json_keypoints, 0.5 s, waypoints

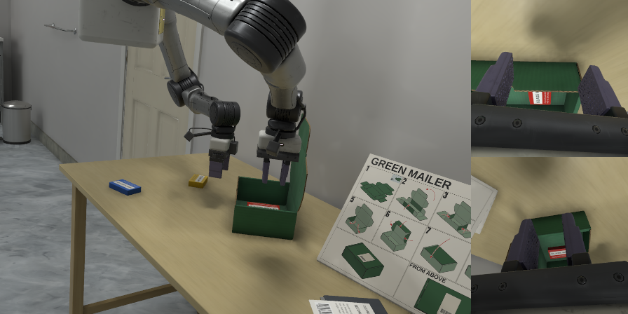R 385 -242 209, 0 0 -100, -99 13 0, 30. L 286 87 113, 0 0 -100, 29 96 0, 78. Base. Camera 159 -1278 542, 12 96 -27, 99 -9 11
{"right": {"points": [385.6, -242.5, 328.9, 410.3, -245.7, 208.9, 360.4, -239.1, 208.9]}, "left": {"points": [285.0, 87.0, 233.3, 299.8, 133.7, 113.3, 271.4, 39.9, 113.3]}, "base": [0.0, 0.0, 0.000]}

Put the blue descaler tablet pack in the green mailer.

{"right": {"points": [385.5, -242.6, 328.8, 410.3, -245.9, 208.7, 360.4, -239.3, 208.8]}, "left": {"points": [104.9, 136.9, 212.5, 131.0, 178.0, 92.4, 78.5, 95.3, 92.6]}, "base": [0.0, -0.1, 0.000]}
